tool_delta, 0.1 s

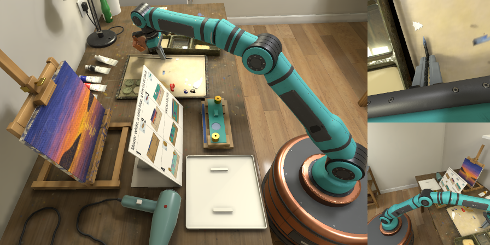R -133 738 1024, 31 95 -4, -12 0 -99, 6. Base. Camera 763, -3 78 62, 100 4 0

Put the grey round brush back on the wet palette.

R498500503500500500494 B500500500
